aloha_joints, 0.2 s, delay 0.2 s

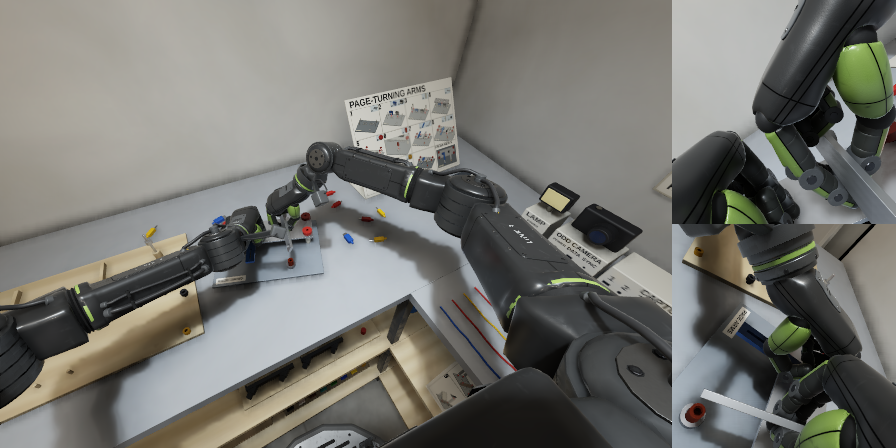R joints 72 30 -76 66 99 -59 -45, 579 -100 69, 1 1 -100, 29 96 1, 0, tips 16 49 120, 22 54 125, 6 50 122, -10 43 56, -22 42 50. L joints 71 17 -95 82 15 -47 90, 611 -42 52, 30 -26 -92, -92 15 -35, 0, tips 21 -44 80, 17 -47 124, 6 -43 74, -10 -40 67, -22 -39 60. Torso joints 404. Base. Head -23 46. Camera 93 -31 575, 64 -27 -72, -39 -92 0
[1.240, 0.300, -1.655, 1.428, 0.258, -0.818, 1.578, 0.00, 0.021, -0.044, 0.080, 0.017, -0.047, 0.124, 0.006, -0.043, 0.074, -0.010, -0.040, 0.067, -0.022, -0.039, 0.060, 1.256, 0.516, -1.326, 1.160, 1.734, -1.038, -0.792, 0.00, 0.016, 0.049, 0.120, 0.022, 0.054, 0.125, 0.006, 0.050, 0.122, -0.010, 0.043, 0.056, -0.022, 0.042, 0.050, 0.404, 0.000, 0.000, 0.000, -0.400, 0.798]

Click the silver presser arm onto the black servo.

[1.248, 0.299, -1.655, 1.427, 0.296, -0.825, 1.555, 0.00, 0.021, -0.045, 0.081, 0.016, -0.053, 0.126, 0.006, -0.043, 0.074, -0.010, -0.040, 0.067, -0.022, -0.039, 0.060, 1.263, 0.517, -1.324, 1.162, 1.735, -1.046, -0.788, 0.00, 0.019, 0.068, 0.110, 0.020, 0.039, 0.118, 0.005, 0.040, 0.117, -0.010, 0.043, 0.056, -0.021, 0.041, 0.051, 0.404, 0.000, 0.000, 0.000, -0.400, 0.798]
